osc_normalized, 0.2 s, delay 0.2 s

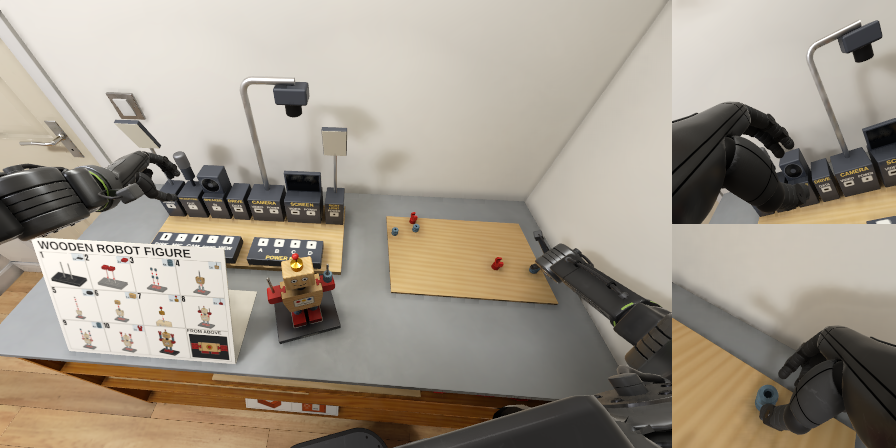R 423 -692 876, 41 -7 -91, -16 -99 0, 18, tips 13 18 104, 13 61 105, 5 37 63, -8 34 55, -18 33 50. L 581 200 1214, 38 -34 -86, -92 0 -40, 35, tips 13 -15 104, 20 -63 105, 5 -63 106, -8 -33 55, -18 -33 50. Base. Head -12 48. Camera 130 -18 1541, 65 -14 -74, -21 -98 0

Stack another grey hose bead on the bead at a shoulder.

[-0.003, -0.002, -0.003, 0.000, 0.000, 0.000, 0.54, 0.000, 0.000, 0.000, 0.000, 0.000, 0.000, 0.000, 0.000, 0.000, 0.000, 0.000, 0.000, 0.000, 0.000, 0.000, 0.000, 0.000, 0.000, 0.000, 0.000, 0.000, 0.11, 0.000, 0.000, 0.000, 0.000, 0.000, 0.000, 0.000, 0.000, 0.000, 0.000, 0.000, 0.000, 0.000, 0.000, 0.000, 0.000, 0.000, 0.000, 0.000, 0.000]
